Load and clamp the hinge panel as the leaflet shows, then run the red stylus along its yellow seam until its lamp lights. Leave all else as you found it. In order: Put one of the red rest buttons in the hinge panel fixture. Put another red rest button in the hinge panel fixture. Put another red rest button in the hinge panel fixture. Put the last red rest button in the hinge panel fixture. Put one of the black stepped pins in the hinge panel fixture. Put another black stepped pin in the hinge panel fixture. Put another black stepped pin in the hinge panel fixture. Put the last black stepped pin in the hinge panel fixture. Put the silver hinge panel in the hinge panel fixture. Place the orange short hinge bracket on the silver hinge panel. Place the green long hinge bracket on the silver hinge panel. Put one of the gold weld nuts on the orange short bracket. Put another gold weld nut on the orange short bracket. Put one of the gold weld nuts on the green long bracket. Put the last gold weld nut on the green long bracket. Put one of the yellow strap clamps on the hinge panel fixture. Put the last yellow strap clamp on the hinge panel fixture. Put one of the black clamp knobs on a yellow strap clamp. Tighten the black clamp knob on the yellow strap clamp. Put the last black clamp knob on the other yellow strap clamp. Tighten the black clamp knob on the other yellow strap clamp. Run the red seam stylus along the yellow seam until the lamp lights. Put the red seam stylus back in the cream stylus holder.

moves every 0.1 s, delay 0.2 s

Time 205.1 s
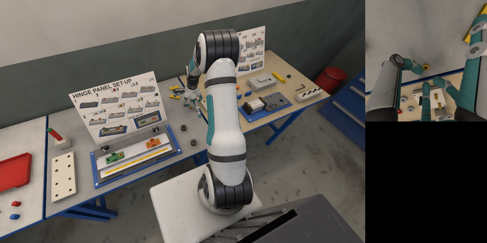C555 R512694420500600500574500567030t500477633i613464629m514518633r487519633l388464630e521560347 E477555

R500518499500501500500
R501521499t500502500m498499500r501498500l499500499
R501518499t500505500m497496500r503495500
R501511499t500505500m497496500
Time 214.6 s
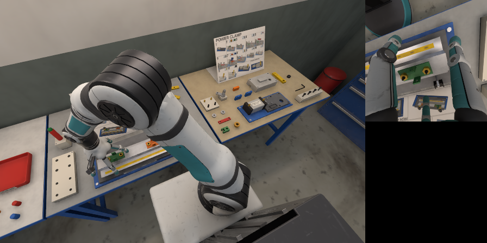C555 R411679323500600500434500575158t500411647i583473650m552571648r448572647l414472646e480546298 E477555

R505484499t500502500i501500499m500500499l501501500
R513480497500497500500t500505500i497501500m498497500r502497500l505502501
R523480496500493500500t500508500i493502500m496494500r504494500l508503500
R534484500500490500500t500510500i491503500m494492500r506492500l509503500
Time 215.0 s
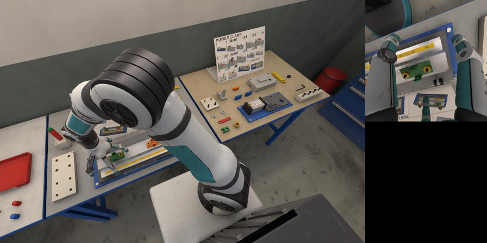C555 R411676323500600500434500575158t500410647i585473647m553572647r447572647l414472647e483544298 E477555

R541490507500488500500t500510499i490503499m494492499r506492499l510503499
R545495514500488500500t500508499i490503499m494492499r506492499l510503499
R545497519500488500500t500506500i490503500m494492500r506492500l510503500
R543498524500489499500t500505500i490503500m494492500r506492500l510503500
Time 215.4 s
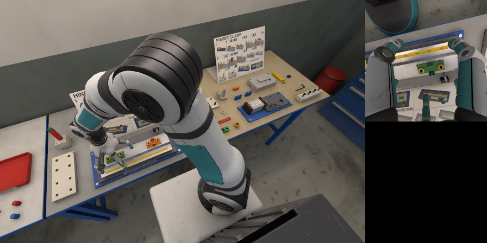C555 R424670324500600500424499565140t500422647i575476647m546563647r454563647l425476647e494537296 E477555

R541498528500490499500t500506500i490503500m493491500r506491500l510503500
R539497531500490499500t500507500i489504500m493491500r507491500l511503500
R537497533500490500500t500508500i489504500m493491500r507491500l511504500
R535498535500491500500t500508500i489504500m493491500r507491500l511504500
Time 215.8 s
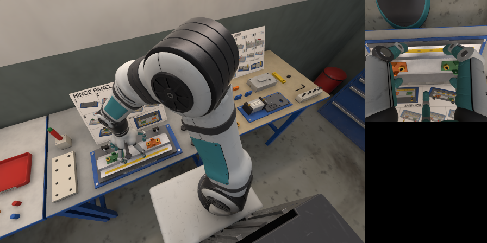C555 R442669334500600500414500551119t500430647i562480646m539553647r461553647l438480647e504534297 E477555

R534498536501491499500t500508500i489504500m493491500r507491500l511504500
R532497537501491499500t500508500i489503500m493490500r507490500l511504500
R530497539501492499500t500509500i489503500m493490500r507490500l511504500
R529497540500492499500t500510500i490503500m496494500r506491500l506502500
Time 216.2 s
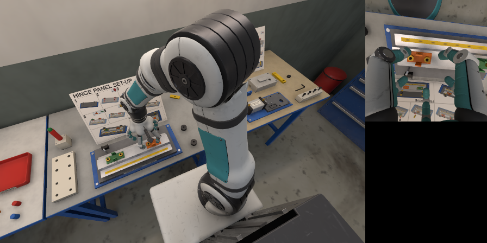C555 R457668348499600500408500539094t500440647i549484646m530542647r469543647l451484647e509533300 E477555

R528497540500492500500t500510500i495502500m497496500r503496500l505501500
R528498541501492500500t500511500i497501500m498497500r502497500l504501500
R526498542501491500500t500504500m499499500l501500500
R525497542501491499500t500503499i493502498m496494498r504494498l507502498
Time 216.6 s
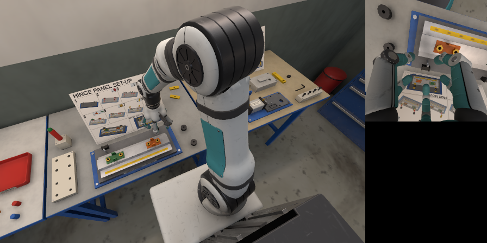C555 R469667365500600499404500527071t500452647i538488647m524534647r476533647l460487647e512534306 E477555

R523497543501492499500t500502500i499500500m499499500r500499500l501500500
R522498544501492500500t500502500
R521499545500491500500t500503499i497501499m498497499r502498499l503501499
R519501544500491500500t500500501i502500500m501501500r499501500l499500500
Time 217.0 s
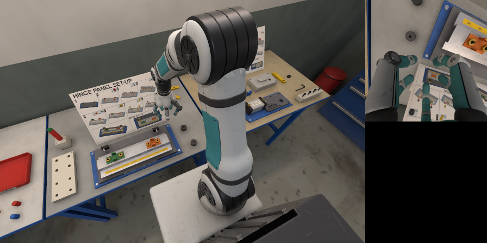C555 R479666384500600500401500514061t500458646i534489646m521530646r479529646l465489646e513537315 E477555

R517505544501491500500t500500501i501500500m501501500r500501500l499500500
R514511543501491500500t500502500i498501500m498498500r502498500l503501500
R511517543501491500500t500501500i501499501m501501501r499501501l499500501
R508522542501491500500t500502500
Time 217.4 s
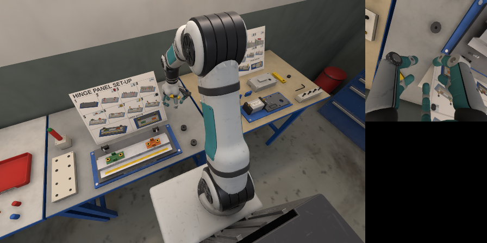C555 R487667403500600499400500501061t500459647i535489646m522530646r478530646l465489646e514543327 E477555

R506523542501491500500
R501524541501490500500m501501500
R497524540501490500500i501500500
R492523538501490500500
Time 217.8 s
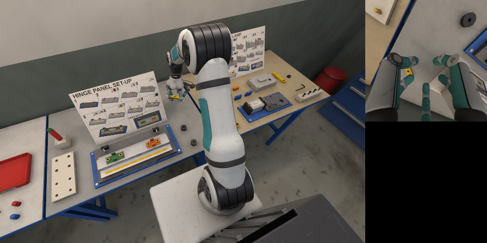C555 R490676422500600499401500487060t500461647i536488647m522531647r478530647l464489647e513555341 E477555

R488521535501489500500
R487517526501491500500
R488512516501494500500
R493505507501497501500
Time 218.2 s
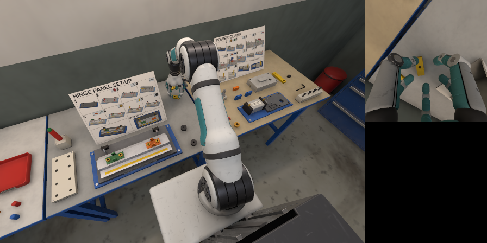C555 R487686438500600499404500471061t500461647i536488647m523531647r478530647l464489647e510572354 E477555

hold
R501499500501500500500
hold
R500499500
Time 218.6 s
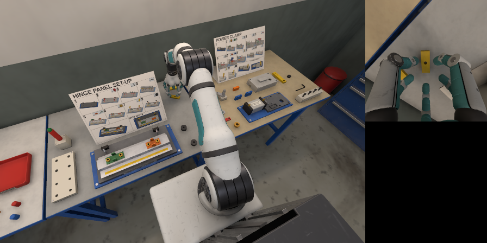C555 R484690443500600499406500466061t500461647i536488647m523531647r477530647l464489647e508578357 E477555

R500499499
R500506499500499500500
R500514500
R500519500500498501500
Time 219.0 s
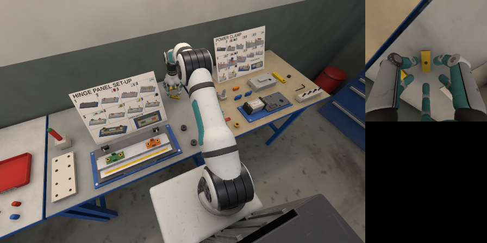C555 R484690443500600500406500466061t500461647i536488647m523531647r477530647l464489647e508579357 E477555

R500519500t500501500i499501500m499499500r501499500l501500500
R501516499t500505500i496502500m497496500r503496500l505501500
R501512499t500505500i495502500r504495500
R501506499t500505500i495501500m497496500r504495500l505502500
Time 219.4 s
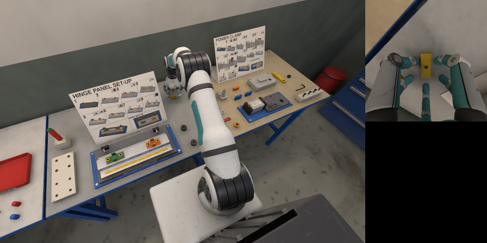C555 R483697443500600500407500464060t500462647i536488647m523531647r478530647l464489647e508583359 E477555

Rt500505500i495501500m497496500r504495500l505502500
R501501499500499500500t500505500i495501500m497496500r504495500l505502500
Rt500501500i499500500m497496500r501499500l505502500
Rm497496500r500500499l505502500
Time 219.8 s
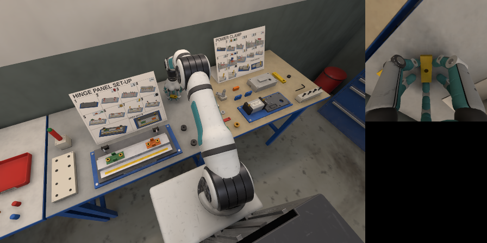C555 R483700444499600500407499464049t500468647i531490647m519526647r481526647l470490647e508585359 E477555

Rm497496500l505502500
Rm497496500l505502500
Ri500499500m497495500l505501500
Rm497495500l505501500
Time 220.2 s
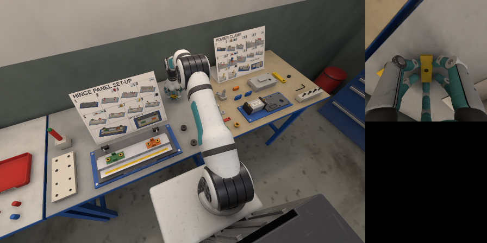C555 R483700444499600500407499463044t500469647i531491647m516522647r481526647l476492647e508585359 E477555

Rm497495500l505501500
Rm496496500l505502500
Rm499499500l505502500
Rt500504498i495501498m497497497r503496498l504502497
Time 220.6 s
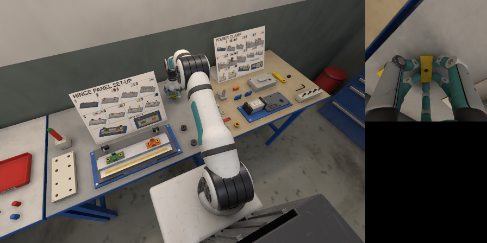C555 R483700444500600500407500463040t500469647i531491647m512517647r481526647l481494647e508585359 E477555

Rt500508497i490503496m494493495r506492497l508503495
Rt500510496i486504494m491489492r508489495l512504492
Ri488502496
Rt500506498i490499497m491491494r506492496l511506494
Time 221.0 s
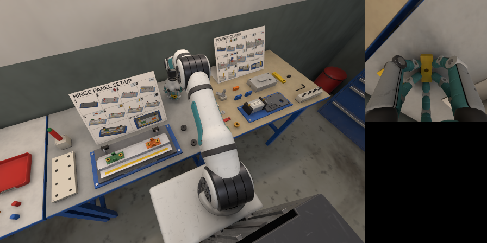C555 R483701444499600500407500463037t500471646i530492646m512515646r482524646l483494646e508585359 E477555

Rt500506498i491497498m491492495l509508495
Rm491493495
R502496499i491496498m490493495l508508495
R502491499500501500500
R503479497500502500500i490495497m489492494r506494497l509509494
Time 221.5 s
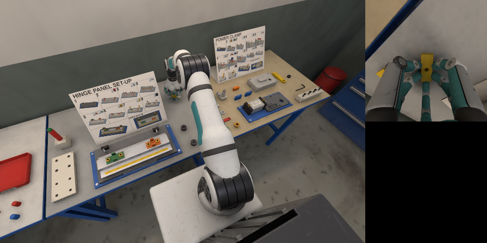C555 R483701443500600500407500463033t500472646i528494645m512514646r483522645l484493646e508585359 E477555

R505469493500503500500
R509462483500507500500
R511462472500511500500i490495496m489493493r506493496l509510493
R509463464500512500500
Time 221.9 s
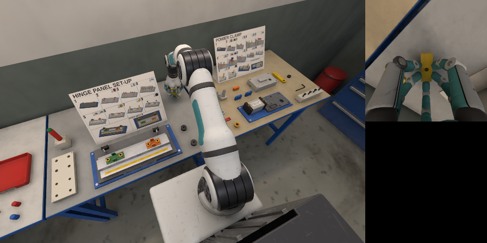C555 R485691441500600500406500466033t500472646i528494646m513514646r484522645l484493646e509579357 E477555

R504465460500511500500i490494496l508510494
R499465458499510500500
R497466457499510499500i490493497m488494494l507510495
R494469456499510499500
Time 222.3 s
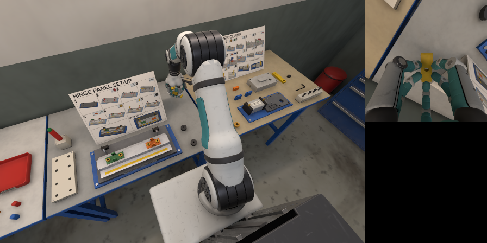C555 R487676426499600501401499483033t500472646i528494645m513514646r484522645l484493646e511560345 E477555

R492472455499509500500
R490482453499509500500
R488493450499509500500
R486501449499509500500
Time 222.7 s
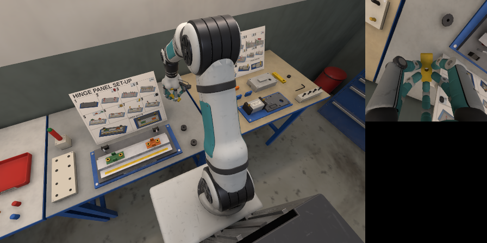C555 R485664408500600501400500497033t500472646i528493645m513514646r484522645l484494646e513545330 E477555

R485503449499510500500
R484504450499510500500
R483505451500509500500m487495494r506493496l507511495
R481505451500509500500
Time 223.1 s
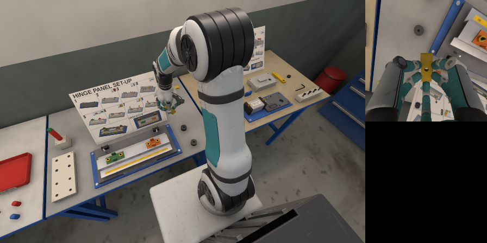C555 R478665386500600500401500512033t500472646i528493645m513514646r484522645l484494646e513538317 E477555

R479505452499510501500
R477505454499511501500
R475505455499512500500
R471505459500513500500
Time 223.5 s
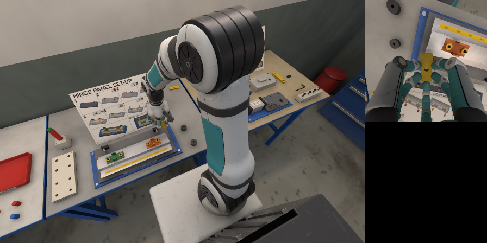C555 R469667366500600500403500526033t500472646i528493645m512514646r484522645l483495646e512534307 E477555

R468506464500514501500t500507497l508509494
R472506475499513501500
R480504487499510501500
R489502496499506501500
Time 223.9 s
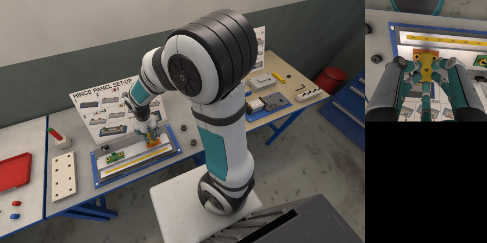C555 R457670349500600501410500544033t500472646i528493645m512514646r484522645l483495646e509533301 E477555

hold
hold
hold
hold
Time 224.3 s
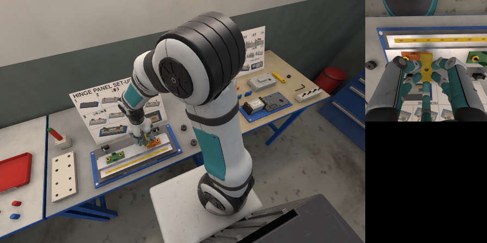C555 R452672347500600500414500551033t500472646i528493645m512514646r484522645l483495646e505534302 E477555

B503505500
B508514501
Ri491494497l508508495 B515526501
B521537501
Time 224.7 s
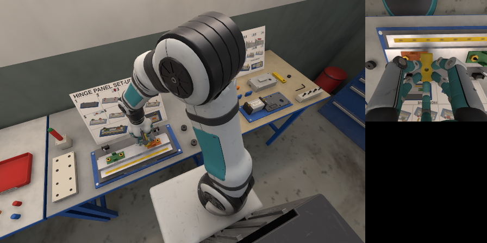C555 R452671347499600500414499551033t500472646i528493645m512514646r484522645l483495646e505534302 E477555

B526546502
R499499500500500499500 B529552502
R500499500 B531555502
B531555502
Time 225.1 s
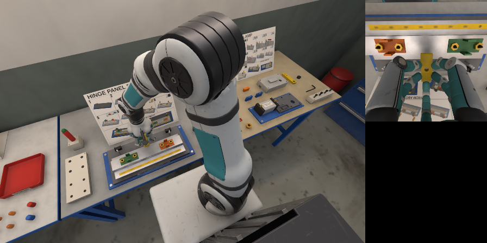C555 R452671347499600500414500551033t500472646i528493645m512514646r484522645l483495646e508534301 E477555

B529552503
B526546502
B522538501
B516528501
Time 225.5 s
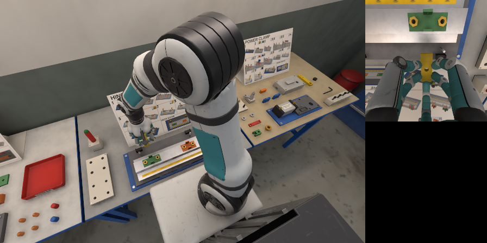C555 R453672347500600500414500551033t500472646i528493645m512514646r484522645l483495646e509534301 E477555

B509516501
hold
hold
hold
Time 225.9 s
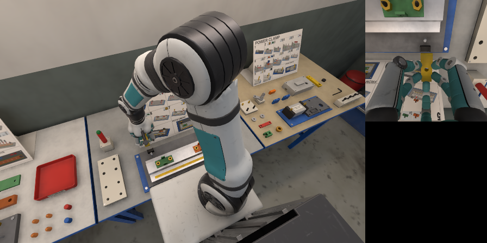C555 R454671347500600500414500551033t500472646i528493645m512514646r484522645l483495646e508534301 E477555

hold
hold
hold
hold
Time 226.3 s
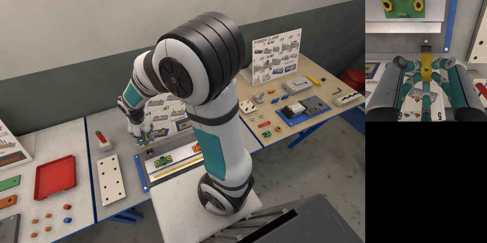C555 R452671347500600500414500551033t500472646i528493645m512514646r484522645l483495646e505534302 E477555

hold
R502506499
R502514499
R503518499
R503516500
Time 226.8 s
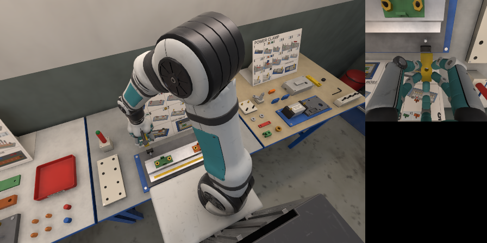C555 R452672347500600500414500551033t500472646i528493645m512514646r484522645l483495646e505535302 E477555

R502509500
Rt500508496r505492496l509507495
R501499499
hold
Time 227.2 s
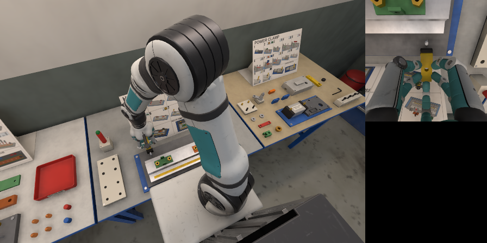C555 R453679347500600500414500551033t500472646i528493645m512514646r484522645l483495646e501537306 E477555

R502499498
R504499493
R507499486
R511500479
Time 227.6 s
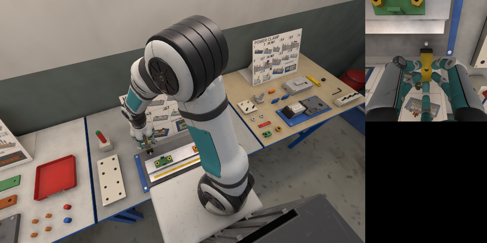C555 R453679347500600500414500551033t500472645i528493645m512514646r484522645l483495646e501537306 E477555

R512501476
R510501480500499501500
R507502486
R504504493
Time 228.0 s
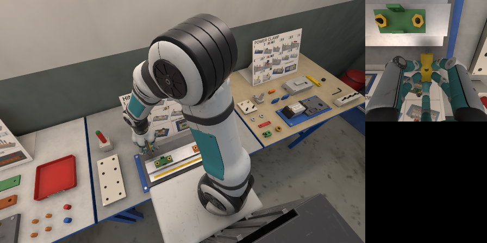C555 R456680339500600500414500551033t500472645i528493645m512514646r484522645l483495646e503535302 E477555

R502507497
R501510500
R501512500
R501512500
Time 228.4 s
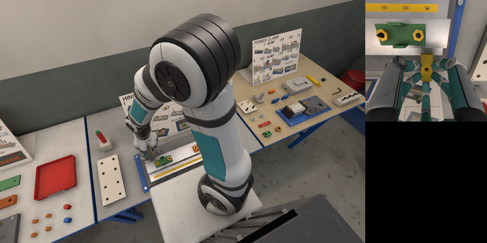C555 R458682335499600500413499550033t500472645i528493645m512514646r484522645l483495646e503535301 E477555

R501509500
R501505499
R502501499r507493496l507508496
hold
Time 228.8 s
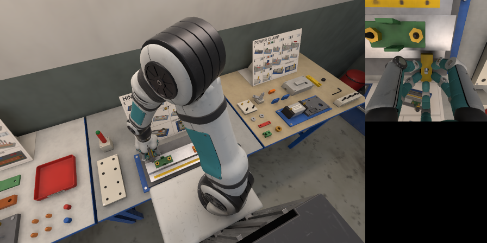C555 R458687336499600500413500550033t500472645i528493645m512514646r484522645l483494646e500537304 E477555

hold
Rt500504498i496498499m494497497r503496498l504504498
Rt500500501i499500500m500499500r500499500l501500500
Rt500499500i501500500m500501500r499500500l499500500
Rm500501500r499501500
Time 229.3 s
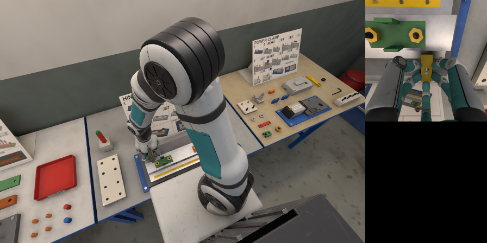C555 R458687336499600500413499550033t500472645i528493645m512514646r484522645l483495646e499537304 E477555

Rt500499499i501498500m500502500l498500500
Rr499501500
Rt500497500i502497500m501504501r499502500l496499501
Ri502498500m502504501l496499501
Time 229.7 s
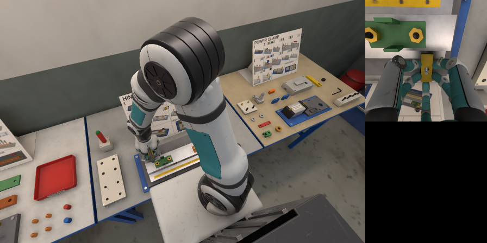C555 R458687336499600500413499550036t500470646i530494646m513515646r483523645l483494646e499537304 E477555

Rt500499500m501503501r501500500
R502500500500502500500t500502500i499500500r501499500
R502500500500504500500t500503500i498501500r502498500
R502501500500505500500t500503500i497502500
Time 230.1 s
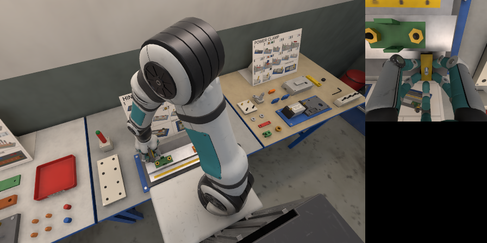C555 R458688336499600500413499550040t500468646i532492646m513516645r482525645l482494645e499537304 E477555

R502501500500505500500i497502500m501503502l500500501
R502502500500505499500t500502500l501500500
R502502500500504499500
Rt500502499r500499499
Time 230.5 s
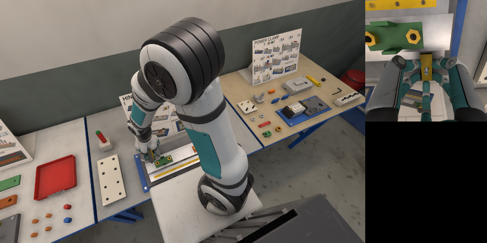C555 R458688336499600500417499556037t500470646i529493646m514516645r484523646l479493646e500537304 E477555

Rm500504502r500498499
Rt500502499m499505502
hold
R502501500
R502493500
R503483499t500502500i499500500m499505502
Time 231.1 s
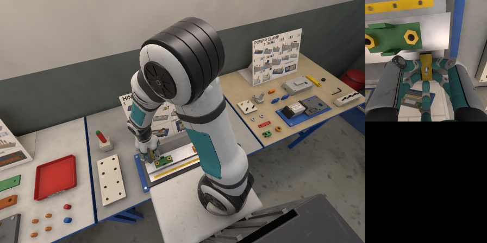C555 R458688336499600500419499558036t500471645i528494646m515516645r483523645l480493646e499537304 E477555

R510468497500497500500t500496500i503498500m503505500r498503501l495499500
R519459496500493500500t500491501i507496500m507508499r495508501l488496500
R533462498500488500500t500490501i508495500m509510499r494508501l485495500
R544472503500485500500i506496501r496506501
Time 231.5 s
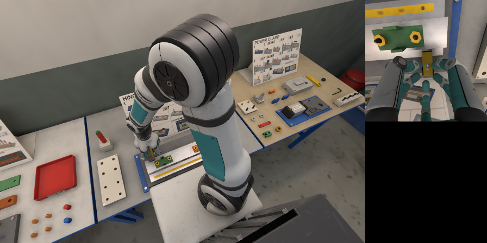C555 R460681335500600500418500557038t500472645i528493646m514521647r483522645l479493646e506534299 E477555

R549481512499484500500
R549484519499484499500l497499501
R547485525500485499500t500499500
R545486529501486499500l499500500
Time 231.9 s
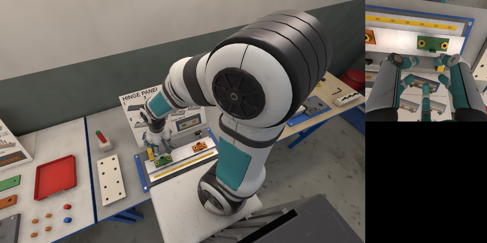C555 R476668337499600500408499539059t500462646i536489646m522530646r478530646l465488646e523529288 E477555

R544486533500486499500
R542485535500487499500
R540485537501488499500
R538486539501488499500
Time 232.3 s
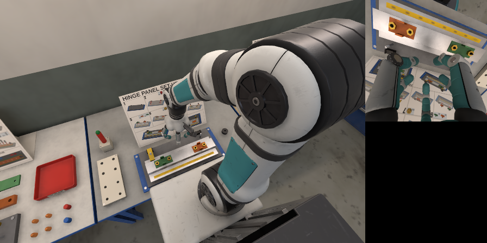C555 R495661349499600499402499519060t500462646i536488647m523531646r478530646l464488647e528528284 E477555

R537486540500488499500
R536486541500489499500
R534486543501489499500
R533486544501489499500
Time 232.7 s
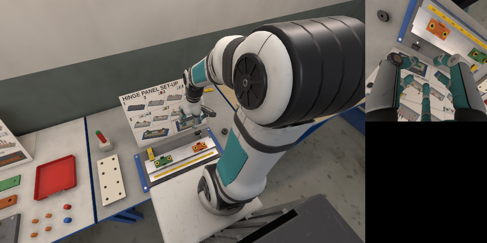C555 R511655365499600499400499501060t500461646i536488647m523531646r478530646l464488646e528528288 E477555

R532486544500489499500
R531485544500489499500
R529485545501489500500
R527486545501489500500
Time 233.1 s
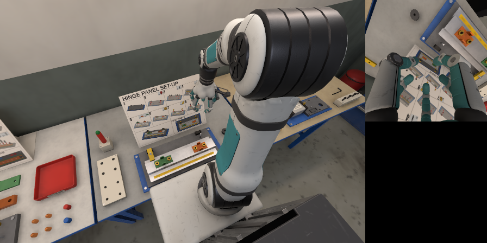C555 R524649383499600499401499484060t500461646i536488647m523531646r478530646l464488646e529530299 E477555

R526486546501489499500
R524487547501488499500
R522492547501488500500
R520501546500488500500
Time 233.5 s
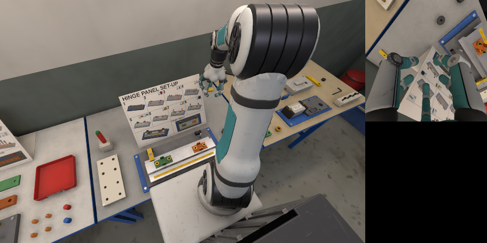C555 R536643403500600499405499468060t500461646i536488647m523531646r478530646l464488646e532534313 E477555

R517517543500489500500
R513531538501490500500
R510539535501491500500
R507541533501491500500
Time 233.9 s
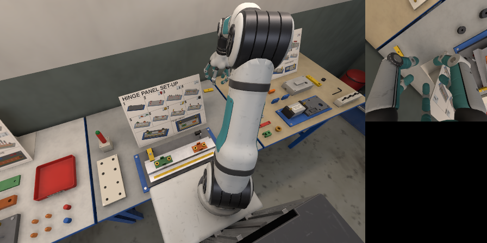C555 R544644423500600498412499452060t500461646i536488647m523531646r478530646l464488646e535543330 E477555

R505542532501491500500
R502542532502490500500
R499542532502489500500
R496543532501489500500
